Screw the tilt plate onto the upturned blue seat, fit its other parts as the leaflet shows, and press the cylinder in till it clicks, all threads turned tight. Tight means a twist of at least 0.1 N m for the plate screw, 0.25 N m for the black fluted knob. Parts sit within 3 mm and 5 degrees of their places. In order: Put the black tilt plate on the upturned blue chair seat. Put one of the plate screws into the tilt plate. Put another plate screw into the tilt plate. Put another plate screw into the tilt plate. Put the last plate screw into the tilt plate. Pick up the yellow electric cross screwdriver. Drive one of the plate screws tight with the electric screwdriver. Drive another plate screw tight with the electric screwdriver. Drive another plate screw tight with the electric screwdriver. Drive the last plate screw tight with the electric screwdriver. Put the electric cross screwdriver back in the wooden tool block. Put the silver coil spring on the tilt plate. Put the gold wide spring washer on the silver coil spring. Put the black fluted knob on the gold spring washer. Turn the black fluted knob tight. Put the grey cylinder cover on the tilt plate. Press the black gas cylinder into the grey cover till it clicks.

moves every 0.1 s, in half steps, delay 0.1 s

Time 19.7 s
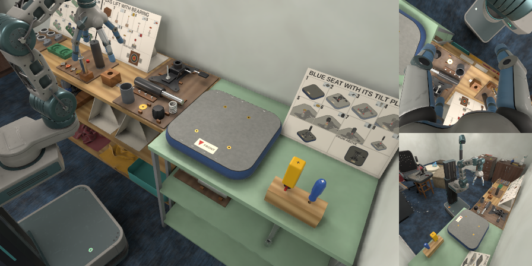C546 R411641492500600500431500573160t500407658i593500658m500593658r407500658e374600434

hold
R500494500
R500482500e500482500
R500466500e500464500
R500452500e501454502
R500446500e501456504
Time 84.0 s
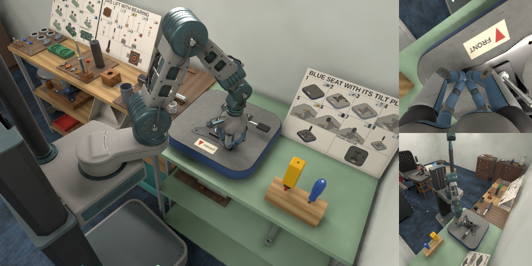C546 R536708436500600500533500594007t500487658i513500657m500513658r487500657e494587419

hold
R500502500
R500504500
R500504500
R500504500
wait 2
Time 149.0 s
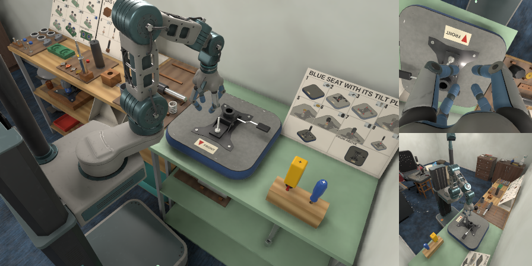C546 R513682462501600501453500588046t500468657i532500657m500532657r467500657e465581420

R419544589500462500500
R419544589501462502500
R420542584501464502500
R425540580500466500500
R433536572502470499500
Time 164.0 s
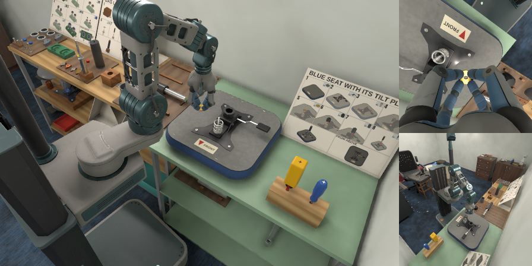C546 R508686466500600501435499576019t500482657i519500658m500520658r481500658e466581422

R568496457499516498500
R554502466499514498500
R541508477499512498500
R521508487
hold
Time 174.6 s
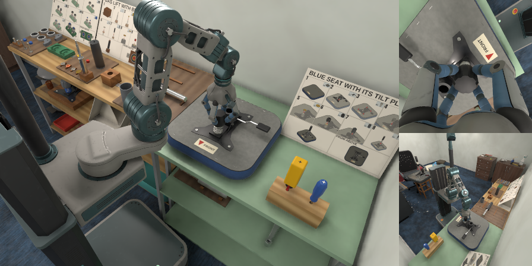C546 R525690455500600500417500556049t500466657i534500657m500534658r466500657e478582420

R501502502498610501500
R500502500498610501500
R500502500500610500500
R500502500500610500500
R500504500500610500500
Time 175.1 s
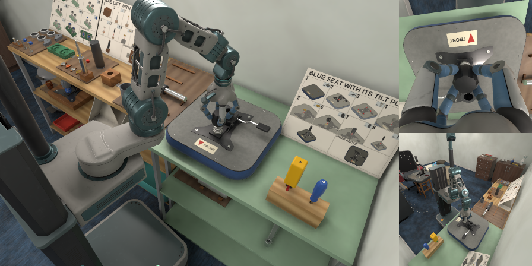C546 R525690455500600501503499600049t500466657i534500657m500534658r466500657e476582424

R501502502498608501500
R501502502498608501500
R500502500500608500500
R500502500499610498500
R500502500500610500500
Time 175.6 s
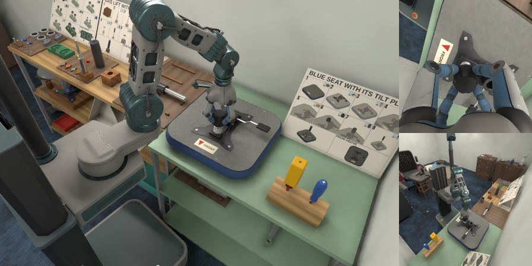C546 R525690455500600501586499552049t500466657i534500657m500534658r466500657e473582428

R500502500500610500500
R500502500500608500500
R501504502498608501500
R501502502500608500500
R500502500500610500500
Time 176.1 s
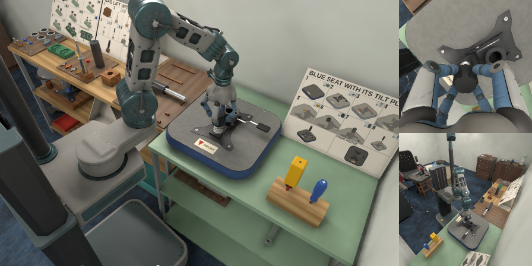C546 R525690455500600500590500456049t500466657i534500657m500534658r466500657e471583432

R500502500500610500500
R501502502500610500500
R500502500500608500500
R500502500500608500500
R501502502500608500500
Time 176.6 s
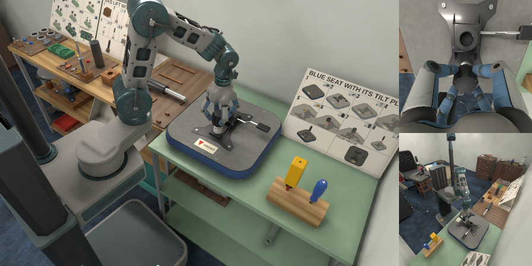C546 R525690455500600500511500401049t500466657i534500657m500534658r466500657e470583435

R501504502498598501500t500507498i489500497m500487496r512500496
R501502502498578501500t500499500i501500500m500499500r501500500
R501502502500550500500t500498500i502500500m500502500r498500500
R500502500500522500500t500496500i504500500m500504500r496500500
Rt500496500i504500500m500504500r496500500
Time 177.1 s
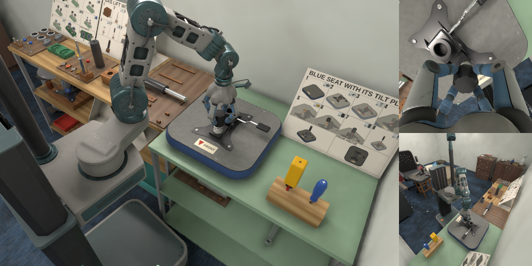C546 R525690455500600500445500417054t500464657i536500657m500536658r464500658e469584437

hold
Rm500503500
R500500500500496500500t500499500r499500500
R500500500500476500500i501500500r499500500
R500500500500452500500
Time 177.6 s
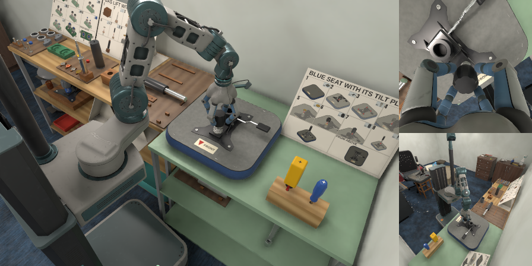C546 R525690455500600500447500415062t500460657i540500657m500541658r460500658e469584438

R500500500502422499500
R500500500502398499500
R500500500500386500500
R500500500500382500500
R500500500500382500500
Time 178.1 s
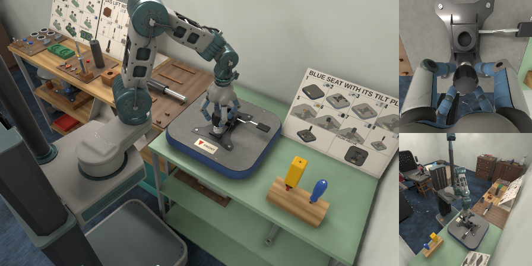C546 R525690455500600500516500401062t500460657i540500657m500541658r460500658e469583436

R502500499500384500500
R500500500501384502500
R500500500501384502500
R500500500500384500500
R500500500500384500500
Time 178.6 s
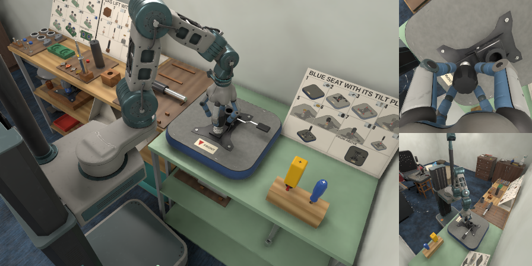C546 R525690455500600500597500477062t500460657i540500657m500541658r460500658e471583432

R500500500501384502500
R500500500501384502500
R500500500500384500500
R500500500500384500500
R499500498500384500500
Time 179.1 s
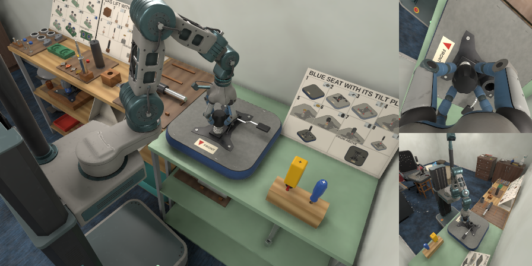C546 R525690455500600500567500574062t500460657i540500657m500541658r460500658e474582428

R499500498500384500500
R500500500500384500500
R501500502500384500500
R500500500501386502500
R500498500501388502500t500505500i496500500m500494499r505500500
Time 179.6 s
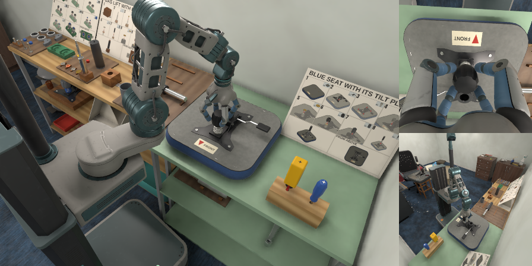C546 R525691455500600500478500597062t500460657i540500657m500541658r460500658e476582424

R500500500500408500500
R500500500500438500500i496500500m500494499r505500500
R500500500500488500500t500505500i496500500m500495500r505500500
R500500500500536500500t500499500i496500500m500500501r505500500
R500500500500578500500t500502499i496500499m500496499r504500499
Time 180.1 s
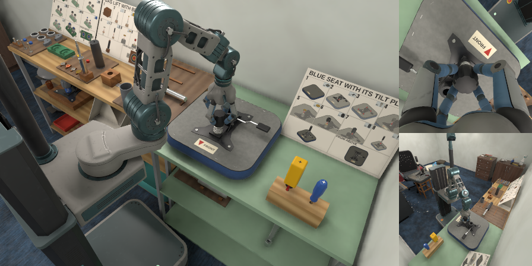C546 R525690455500600500426500567052t500465658i537500657m500536658r465500658e478582421

R500500500500604500500t500508497i488500496m500487495r513500495
R500500500500616500500t500515495i480500492m500478491r521500491
R500500500499616498500t500515494i477500491m500477490r523500490
R498498501497616499500
R500498500500616500500t500514495
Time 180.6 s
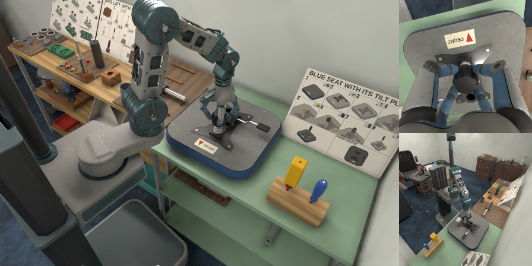C546 R525691455500600500501500600050t500466657i535500657m500534657r467500657e476582424

R500498500500616500500
R500498500500616500500m500478491
R501498502500616500500
R501498502500616500500
R501498502499616498500
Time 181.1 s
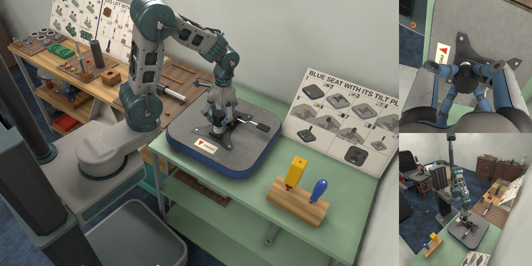C546 R525691455500600500593500538049t500466657i535500657m500534657r466500657e473582429

R501498502497616499500
R501498502500616500500
R501498502500616500500
R501498502499616498500
R501498502499618498500
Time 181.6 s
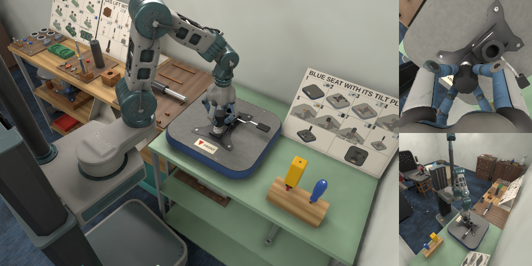C546 R525691455500600500578500437049t500466657i535500657m500534657r466500657e471583433

R501498502500618500500
R503498501500616500500
R503498501500616500500
R501498502499612498500t500510496i483500494m500483494r517500493
R503498501500592500500t500504499i494500498m500494498r506500498
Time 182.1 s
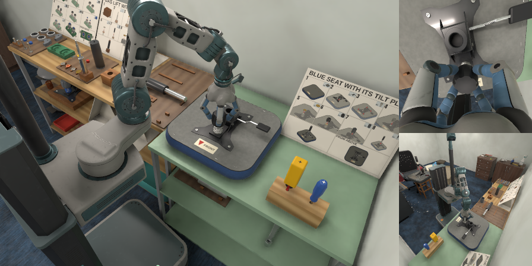C546 R525691455500600500482500402049t500466657i535500657m500534657r466500657e469584436

R503498501500562500500t500499500i501500500m500501500r499500500
R502498499500512500500t500497500i503500500m500503500r497500500
R500498500500464500500t500496500i504500500m500503500r496500500
R500498500500422500500
R500500500500396500500
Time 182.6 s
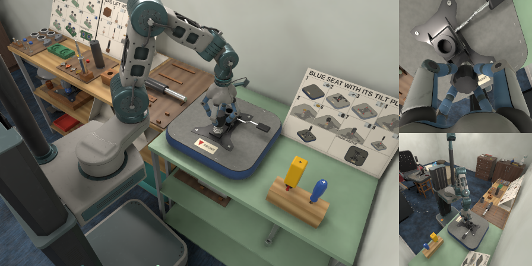C546 R525690455500600500466500406057t500462657i538500657m500538657r463500658e469584437

R500500500500386500500
R499500498500384500500m500501500r498500500
R499500498500384500500t500499500
R500500500500384500500m500501500
R500500500501384502500t500499500i501500500m500501500
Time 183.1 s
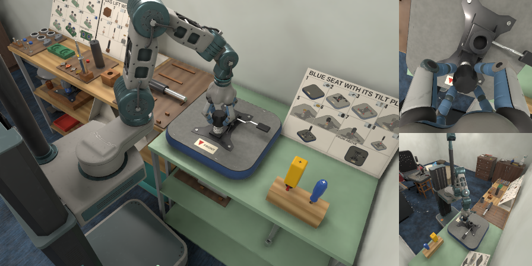C546 R525690455501600500564500423060t500461657i540500657m500539657r460500658e470583434

R500500500501384502500
R500500500500384500500m500501500
R500500500500384500500
R500500500500384500500t500499500
R502500499501384502500
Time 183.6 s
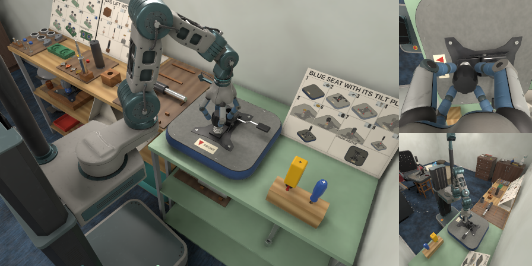C546 R525690455500600500598500519061t500460657i540500657m500540657r460500658e472583431

R500500500501384502500
R500500500500384500500
R499500498500384500500
R499500498500384500500
R500500500500384500500
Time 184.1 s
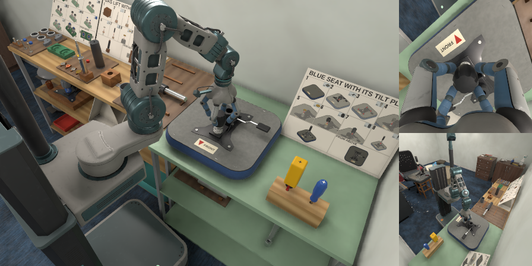C546 R525690455500600500531500595062t500459657i540500657m500541657r460500658e475582426

R500500500500384500500
R500500500500384500500
R500500500500388500500t500504500i496500500m500495500r505500500
R500500500500408500500
R500500500500434500500i496500500r505500500
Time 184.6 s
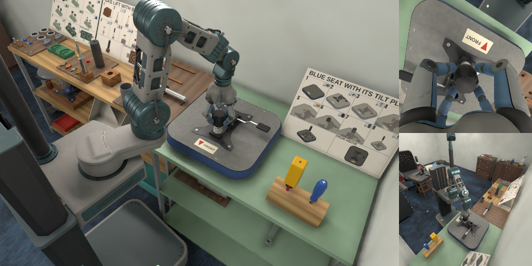C546 R525691455500600500434500575059t500461657i539500657m500539657r461500658e477582422

R500500500500464500500t500504500i496500500m500495500r505500500
Ri501500500m500501500r501500500
Rt500504501m500501500
Rt500504499i492500498m500491497r509500497
Rt500509496i482500494m500481493r519500493
R498500501500512500500t500514494i476500491m500474490r526500489
